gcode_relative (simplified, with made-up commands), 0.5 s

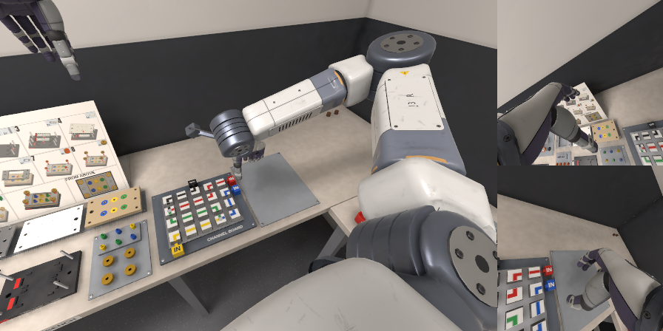R 457 -293 996, 0 0 -100, 58 -82 0, 63, tips 15 8 124, 23 86 125, 6 85 125, -10 40 66, -21 38 59. L 625 -30 1294, 0 0 -100, -100 0 0, 96, tips 15 12 123, 21 -106 124, 4 -106 125, -13 -107 122, -28 -104 102. Base. Camera 115 -49 1429, 56 -42 -71, -61 -79 0

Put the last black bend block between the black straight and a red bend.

T1 G91 G1 X-39.2 Y-55.6 Z17.6 A-0.5 B-0.3 C17.3 S62.6
